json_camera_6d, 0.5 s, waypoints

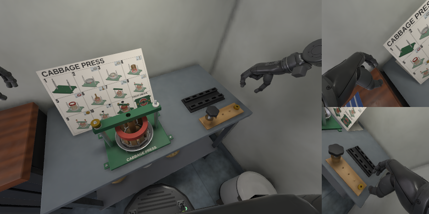R 396 -89 585, -1 63 78, -70 -56 44, 42, tips 15 18 124, 24 75 125, 6 75 125, -10 40 66, -21 39 60. L -520 -58 444, 0 62 78, 23 76 -60, 45, tips 16 -17 125, 24 -77 126, 7 -77 126, -10 -40 66, -22 -39 59. Base. Head -9 49. Camera 573, 1 -62 -78
{"right": {"position": [0.396, -0.089, 0.585], "rotation": [-0.716, 0.537, -0.445, -0.697, -0.563, 0.443], "gripper": 0.042, "thumb": [0.015, 0.018, 0.124], "index": [0.024, 0.075, 0.125], "middle": [0.006, 0.075, 0.125], "ring": [-0.010, 0.040, 0.066], "little": [-0.021, 0.039, 0.060]}, "left": {"position": [-0.520, -0.058, 0.444], "rotation": [0.974, -0.175, 0.142, 0.225, 0.764, -0.605], "gripper": 0.045, "thumb": [0.016, -0.017, 0.125], "index": [0.024, -0.077, 0.126], "middle": [0.007, -0.077, 0.126], "ring": [-0.010, -0.040, 0.066], "little": [-0.022, -0.039, 0.059]}, "base": [0.000, 0.000, 0.000], "head": [-0.159, 0.855]}

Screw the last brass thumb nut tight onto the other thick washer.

{"right": {"position": [0.407, -0.017, 0.680], "rotation": [-0.708, 0.551, -0.441, -0.706, -0.556, 0.439], "gripper": 0.042, "thumb": [0.014, 0.019, 0.124], "index": [0.024, 0.074, 0.125], "middle": [0.006, 0.076, 0.125], "ring": [-0.010, 0.040, 0.066], "little": [-0.021, 0.039, 0.060]}, "left": {"position": [-0.520, -0.058, 0.444], "rotation": [0.974, -0.175, 0.142, 0.225, 0.763, -0.606], "gripper": 0.045, "thumb": [0.016, -0.017, 0.125], "index": [0.024, -0.076, 0.126], "middle": [0.006, -0.076, 0.126], "ring": [-0.010, -0.040, 0.066], "little": [-0.021, -0.039, 0.059]}, "base": [0.000, 0.000, 0.000], "head": [-0.160, 0.855]}
